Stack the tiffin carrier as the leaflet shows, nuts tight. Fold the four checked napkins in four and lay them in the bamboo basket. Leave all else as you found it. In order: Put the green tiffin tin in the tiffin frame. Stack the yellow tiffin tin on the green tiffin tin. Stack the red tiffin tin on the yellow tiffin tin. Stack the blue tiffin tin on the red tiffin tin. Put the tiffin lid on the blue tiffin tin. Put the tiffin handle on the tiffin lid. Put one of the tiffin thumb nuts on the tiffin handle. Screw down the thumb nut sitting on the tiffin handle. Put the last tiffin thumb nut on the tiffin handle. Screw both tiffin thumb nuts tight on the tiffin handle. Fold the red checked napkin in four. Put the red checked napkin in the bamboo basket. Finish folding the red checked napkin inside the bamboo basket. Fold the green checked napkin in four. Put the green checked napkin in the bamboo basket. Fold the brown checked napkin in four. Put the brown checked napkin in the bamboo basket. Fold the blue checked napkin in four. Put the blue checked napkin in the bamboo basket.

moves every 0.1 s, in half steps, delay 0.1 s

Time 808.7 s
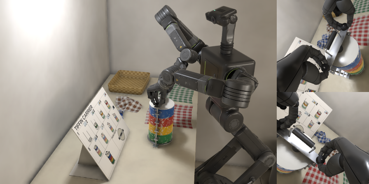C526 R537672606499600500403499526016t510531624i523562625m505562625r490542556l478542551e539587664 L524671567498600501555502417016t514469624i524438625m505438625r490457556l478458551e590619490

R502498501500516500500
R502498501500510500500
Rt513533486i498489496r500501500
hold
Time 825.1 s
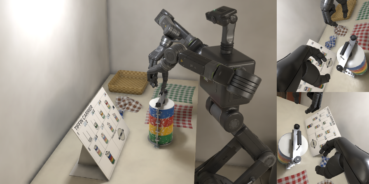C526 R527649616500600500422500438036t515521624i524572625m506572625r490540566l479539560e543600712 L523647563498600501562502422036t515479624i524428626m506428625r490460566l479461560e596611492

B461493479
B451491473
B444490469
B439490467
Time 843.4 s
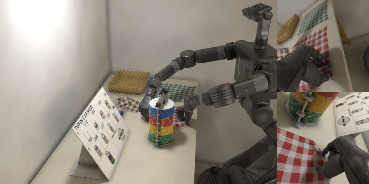C526 R515734636499600499455499411013t516526623i516563624m507544570r490540562l479539556e582664705 L572734626500600501515501401028t516474623i521432625m504430625r488435622l472432610e592645538

Ri499501501m500500497r500501498l500501498 Lm500502500r500502500
Rm500500499l500501499 Ll500501500
Rt499500500i499499500m500500501r499501501l500500501 Ll500501500
Rm500500503r499500502l500500502 Lr500501500
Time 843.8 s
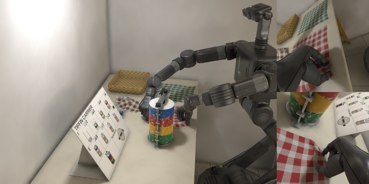C526 R515734636499600499455499411013t516526624i515564625m507543567r490541560l479540554e582663705 L572734626500600501515501401027t515474624i521433625m504432625r488437622l472434610e592645538

Rt499502500i500498500m500500503r500500503l500500502 Li500502500m500501500l500501500
Rt500506499i501494499r500500501 Lt500497500i500504500m500502500
Rt500509498i501491498m500501498r500501498l500500498 Lt500493499i500505500m500503500
Rt500509498i501492498m500500497 Li500505499r500501500l500501500
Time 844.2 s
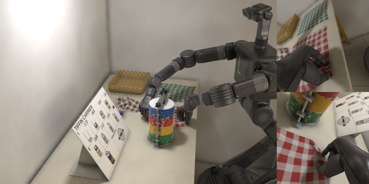C526 R515734636499600499455499411006t516530623i516559624m507544570r490541562l479540556e582664705 L572734626500600501515501401022t515472624i520435625m504433625r488437622l472435610e592645538

Rt500507499i501494499r500500497l501501498 Lt500493499i500505499m500503500r500502500l500502500
R502500501500500500500m500500497r500501497l501501498 Lt500495499i500505499m500503499r500503500l500503500
Rt499501500i500499500m500500497l500501498 Lm500503500r500503500l500503500
Ri500501501r500501498 Lt500497500i500503500m500503500r500503500l500503500
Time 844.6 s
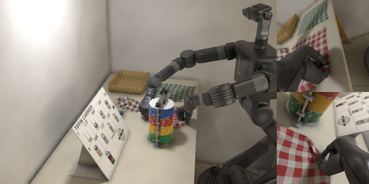C526 R515734636500600499455499411000t517536622i517553623m507544566r490542558l479541553e582664705 L572734626499600501515501401011t516465622i520441624m504437624r488440622l472438610e592645537

R503500500t498498501i499502501m500501500 Lt500498500
Ri499503501m500500502r500500501l500499501 Lt500500501m500502500r500502500l500502500
Rt498498501m499500503r500499503l501499502 Lt500502500r500503500l500502500
Rm499500504l501499503 Ll500503500
Rt499498501r500499503l501499503 Lt500503501i501500501
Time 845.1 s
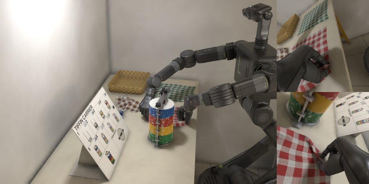C526 R515734636500600499455499411000t516535623i516556624m506544567r490541559l479540554e582664705 L572734626499600501515501401008t516464623i520442624m504439624r488444622l472441610e592645537

Rt499497501i500502501m500500503r500500503
Rl500500502 Lt500503501m500500501
Rm500500502r500500502 Lr500501500
Rt499500500i500499500m500500502l500500502 Lt499500500m500501500l501501500
Rt499506499i501493498m500500501l500500501 Lt500493498i500504499m500503499
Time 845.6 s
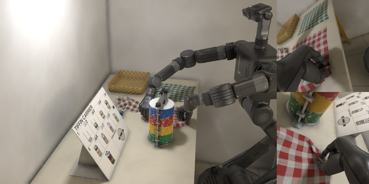C526 R515734636499600499455499411001t517534624i516557625m506544571r490541563l479540557e582664705 L572734626499600501515501401011t515467623i521443625m504440625r488445622l472443610e592645537

Rt500514496i502486495m500500498r500500498l500500498 Lt501485495i499507497m500505498
Rt501518493i503482492m500500497r500500497 Lt502482494i499510496m500506498r500501500
Rt500516494m500500497l501501498
Rt500516494m500500497r500500497l501501498 Ll500501500
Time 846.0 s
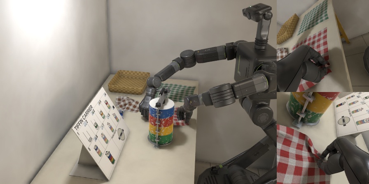C526 R515734636500600499455499411000t517537623i517552623m506544569r490541561l479540555e582664705 L572734626499600501515501401000t515458621i520445624m504444624r488446622l473444610e592645537

R502500501m500500497l501501498 Lt502489496i500509497m500503499r500501500
Ri503485493m500500497r500500497 Lm500504499
Rt500517494m500500497l500500498 Lt502488496r500502500l500501500
Rm500500497r499501498l500500498 Ll500502500
Ri503484493r499501498 Li499510497m500504499
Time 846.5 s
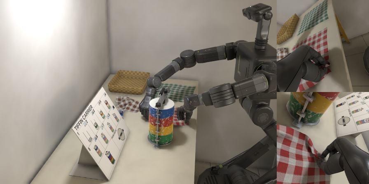C526 R515734636500600499455499411000t517538623i517552624m506544565r490541558l479541553e582664706 L572734626499600501515501401000t515458622i521445624m504444624r488448622l473445610e592645537

Rm500501498l500501499 Lt502487495r500501500
Rr500501499l500501499 Lm501505499r500501500
Ri503483492 Li500511496r500502500l500501500
R502500501t500518493r500501499 L503502500t502486494m501505498
R502492501 L504494501m500505498l500502500e497490503
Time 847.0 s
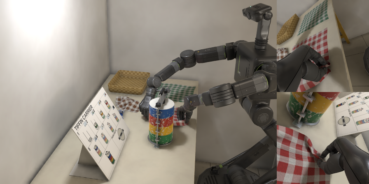C526 R515734636500600499455499411000t517538623i517552624m506545563r490542556l478542551e582664706 L572734626499600501515501401000t515458622i522446625m505445625r488450622l472448610e592645537

R502484504 L506486502t502485494
R502474507e497480510 L503474505
R502466510 L504468508i498511496r500501500
R504464511 L504464511m500504499
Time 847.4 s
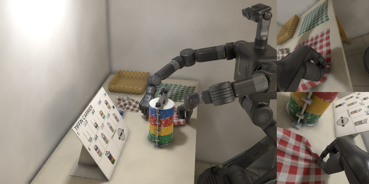C526 R515730637499600499455499411000t517538623i518552624m506545563r490543556l478542551e582660708 L572730626500600501514501401000t515457622i522446625m504447624r488450622l472449610e591642538

R505466512 L505466512
R505468512 L504468514i499512495r500501500l500501500
R504468514 L506470515t503485494m501504498
R505470517 L506472518
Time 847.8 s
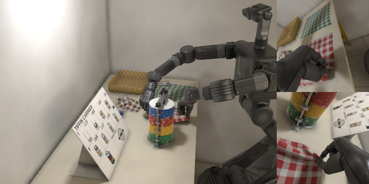C526 R516724640499600499455499411000t517538623i518552624m506545563r490543556l478542551e582657712 L572724629500600501515501401000t515458622i521446625m504448624r488451622l472450610e591639538

R506470518 L505472519
R506472521 L506472521
R507472523 L507472523e492480519
R507474526 L508474525
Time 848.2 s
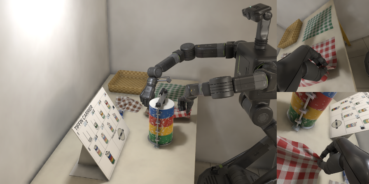C526 R517719643499600499455499411000t517538623i518552624m506545563r490543556l478542551e583654716 L573719633500600501515501401000t515458622i521446625m505447624r488451622l472450610e590636541

R508474528e505482522 L507474526
R507474529 L508474528
R507476526 L508476528
R507484523 L508484525
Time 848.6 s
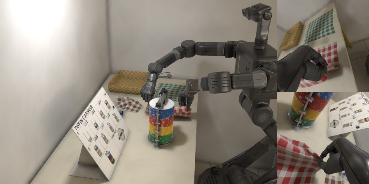C526 R518715649499600499455499411000t517538623i518552624m506545563r490543556l478542551e585651721 L574714638500600501515501401000t515458622i521446625m505447624r488451622l472450610e589632545

R506486515 L505488517
L504494508
hold
hold
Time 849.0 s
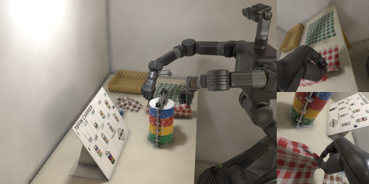C526 R518713651499600499455499411000t517538623i518552624m506545563r490543556l478542551e585650723 L575713641500600501515501401000t515458622i521446625m505447624r488451622l472450610e588632547

hold
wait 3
L503498497
hold
hold
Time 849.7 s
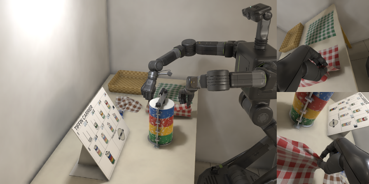C526 R518713651500600499455499411000t517538623i518552624m506545563r490543556l478542551e585650723 L575713640500600501515501401000t515458622i521446625m505447624r488451622l472450610e588632546

hold
R502486504500498500500 L503486503500502500500
R502472510500496500500 L504472508500504500500
R503454515500494500500 L504456511500508500500
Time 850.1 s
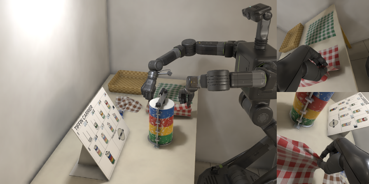C526 R518711652500600499456499410000t517538623i518552624m506545563r490543556l478542551e586649724 L575711641500600501513501401000t515458622i521446625m505447624r488451622l472450610e588631546

R503444518501492498500 L505446512498510499500
R503440515501490498500 L505440509498512499500
R501440511500490500500e499472502 L504438508498510499500e502478501
R501440506500494500500 L502440504500508500500e507472498
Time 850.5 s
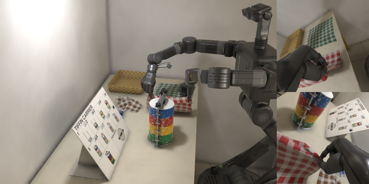C526 R519700655500600499462500408000t517538623i518552624m506545563r490543556l478542551e586645725 L576700643500600500506500400000t515458622i521446625m505447625r488451622l472450610e589627546

R500438503502496501500 L503440503e508472496
R503438500 L503440500
R503438497 L504438498
R501436498 L501438498
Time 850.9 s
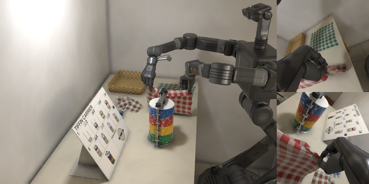C526 R518689655500600500463500407000t517538623i518552624m506545563r490543556l478542551e586639726 L576689643500600500504500400000t515458622i521446625m505447625r488451622l472450610e591622545

R501438498 L501440498
R501448498 L501452498
R503464500 L503464500
R503482500 L503480500
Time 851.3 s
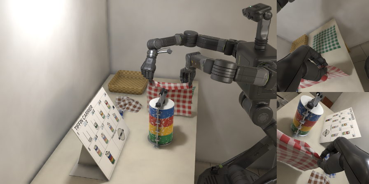C526 R518679655500600500463500407000t517538623i518552624m506545563r490543556l478542551e586635725 L576679643500600500505500400000t515458622i521446625m505447625r488451622l472450610e592619544

hold
hold
hold
hold
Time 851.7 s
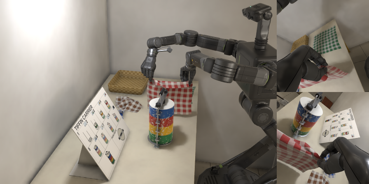C526 R518678655500600500463500407000t517538623i518552624m506545563r490543556l478542551e586635725 L575678643500600500505500400000t515458622i521446625m505447625r488451622l472450610e592619544

hold
hold
hold
hold
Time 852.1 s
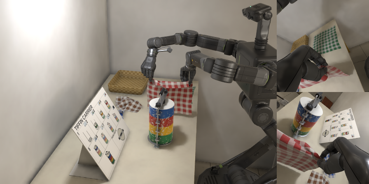C526 R518678655500600500463500407000t517538623i518552624m506545563r490543556l478542551e586635725 L576678643500600500505500400000t515458622i521446625m505447625r488451622l472450610e592619544

hold
hold
hold
hold
